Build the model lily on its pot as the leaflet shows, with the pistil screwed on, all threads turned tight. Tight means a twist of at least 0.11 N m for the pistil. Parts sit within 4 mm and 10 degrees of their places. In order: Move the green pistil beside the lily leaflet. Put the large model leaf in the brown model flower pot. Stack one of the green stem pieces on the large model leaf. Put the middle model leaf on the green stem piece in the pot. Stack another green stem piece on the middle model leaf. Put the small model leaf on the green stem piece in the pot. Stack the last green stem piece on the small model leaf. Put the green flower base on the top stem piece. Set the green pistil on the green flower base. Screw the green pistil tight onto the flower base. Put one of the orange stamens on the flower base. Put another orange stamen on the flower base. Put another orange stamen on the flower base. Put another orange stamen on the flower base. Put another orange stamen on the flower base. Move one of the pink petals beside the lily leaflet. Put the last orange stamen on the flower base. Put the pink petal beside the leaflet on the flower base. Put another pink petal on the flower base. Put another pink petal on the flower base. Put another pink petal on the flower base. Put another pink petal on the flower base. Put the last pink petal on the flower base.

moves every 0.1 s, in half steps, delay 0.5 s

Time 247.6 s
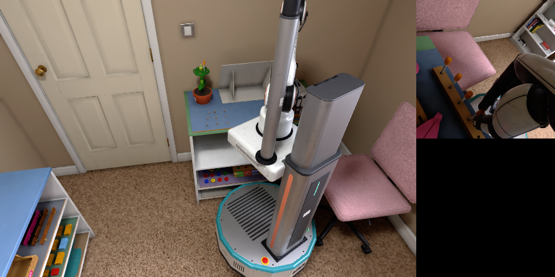C542 R624736575499600501561501421000t521550677i523580678m509562605r486557593l470556584e585587538

R500480500m500500496r500501496l500501497
R500474500m500500496r500501496l500501497
R500468500
R499476499m500501497r499501498l500500498
Rr499502498
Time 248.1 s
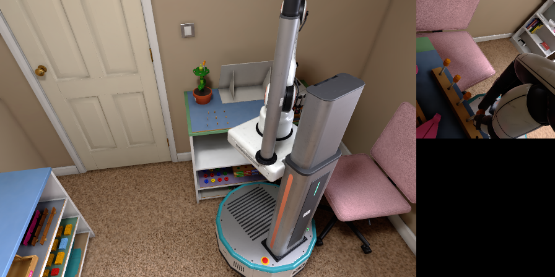C542 R624733575499600501561501421000t521551676i523580678m509562597r486557587l470558578e584586537

hold
hold
R496460513
R490420526
R483400533
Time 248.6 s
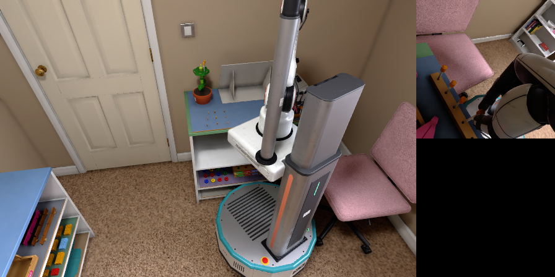C542 R624728575499600501561501421000t521551676i523580678m509563592r486559582l469558574e583583534

R478400537
R471398541
R463398544
R454404545499498501500
R450410546499496501500
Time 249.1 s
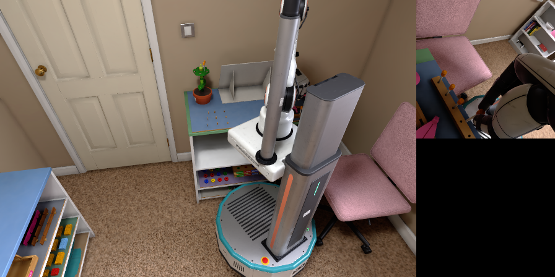C542 R622714580499600501561501421000t521551676i523580678m509563592r485560582l469558574e581579528

R443414548500488500500
R437418548500478500500
R432424549500472500500
R426428549500470500500
R422434551500468500500
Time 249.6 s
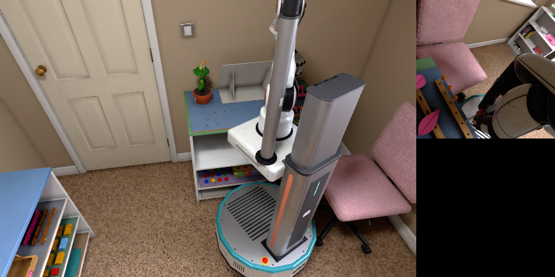C542 R612688592499600500562501422000t521551676i523580678m509563592r485560582l469558574e575575523

R416438551500466500500
R413444551500464500500
R413450548500462500500
R409454547501460501500
R406458547501460501500
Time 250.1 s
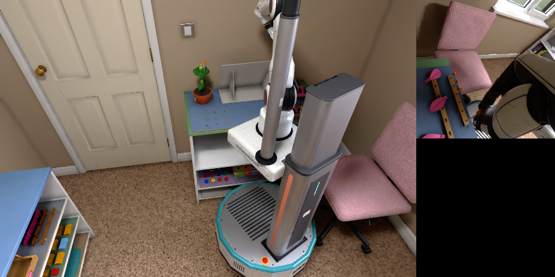C542 R593667606500600500580500440000t521551676i523580678m509563592r485560582l469558574e568574522

R405464546501460501500
R405468546501458501500
R399472546501456501500
R399478543504458501500
R397482542504458501500
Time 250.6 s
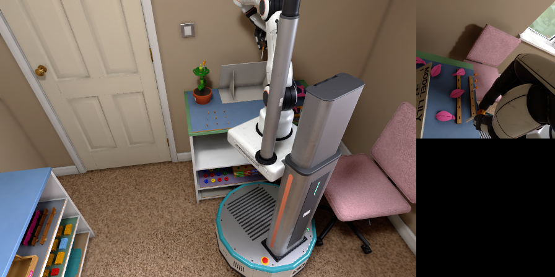C542 R568654619501600499596499472000t521551676i523580678m509563592r485560582l469558574e559576524

R397486539503458503500
R393492538501456501500
R394498536503458503500
R391504537503460503500
R393510532504462501500
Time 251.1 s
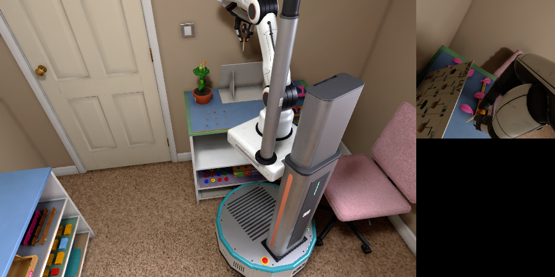C542 R541648632502600499599499511000t521551676i523580678m509563592r485560582l469558574e549581528

R392520527503462503500
R393528520503464503500
R397542512503468503500
R404554502504472504500
R423570487504482504500
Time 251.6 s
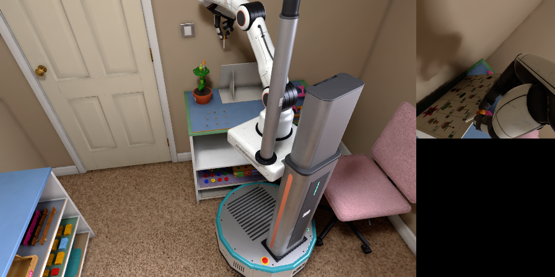C542 R511648642502600499588498547000t521551676i523580678m509563592r485560582l469558574e538589533

R442578472503492503500
R469572466
R488554468
R502526480
hold
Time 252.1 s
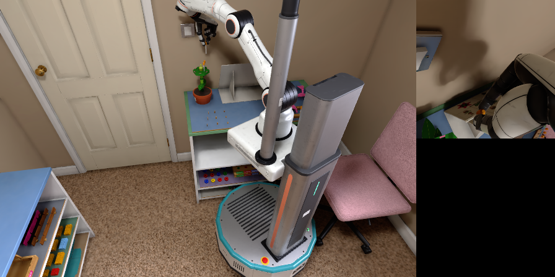C542 R485662643502600500573498568000t521551676i523580678m509563592r485560582l469558574e528596535

hold
hold
R501500499
hold
R501504499
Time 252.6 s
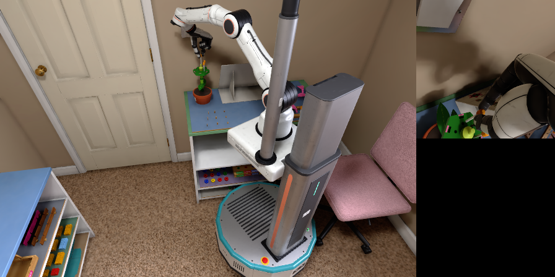C542 R481674637501600501572498569000t521551676i523580678m509563592r485560582l469558574e527594531

R500512497
R500516497
R500512497
R504512498
R511518499
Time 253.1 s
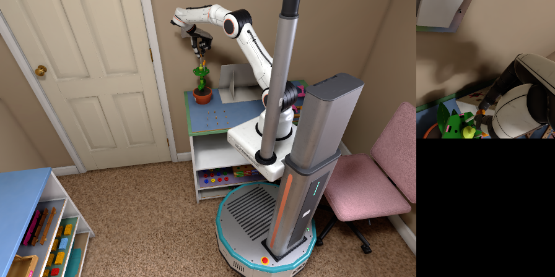C542 R481674637501600501572499569000t521551676i523580678m509563592r485560582l469558574e527594532

R511518499
R506508500
hold
hold
hold
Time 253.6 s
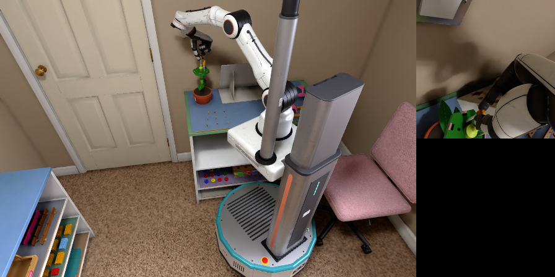C542 R481678637501600501572499569000t521551676i523580678m509563592r485560582l469558574e526594532

hold
R504498498
hold
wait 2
R501502499
R501508499
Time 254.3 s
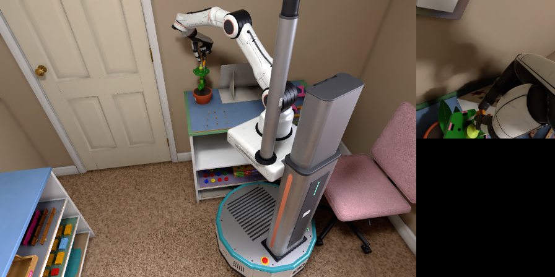C542 R482680637501600501572499569000t521551676i523580678m509563592r485560582l469558574e527594532

R501512499
R501510499t501504499i501495499
R501506499t500501500i500498500
Rt500499500i500501500
Rt500499500
Rt500498500i500502500
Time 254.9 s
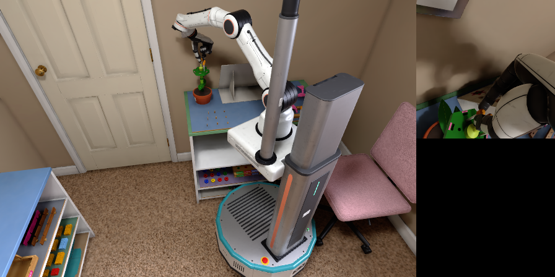C542 R482682637501600501572499569000t521551676i523580678m509563592r485560582l469558574e527595532

Rt500497500i500503500
R504498498t500497500
hold
hold
hold
R501494499
